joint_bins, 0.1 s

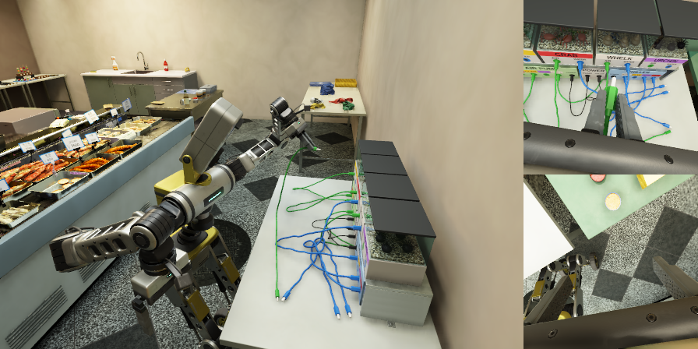R joints 165 70 -138 87 -69 115 -168, 350 -460 361, 0 0 -100, 0 -100 0, 110. L joints 126 74 -63 117 -85 111 47, 357 343 456, 68 6 -73, 9 -100 1, 14. Torso joints 377. Base. Camera 760 -750 911, -45 77 -45, 87 50 -2

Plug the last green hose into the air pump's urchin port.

128 128 128 128 128 128 128 255 123 140 128 127 122 125 119 1 128 128 128 128
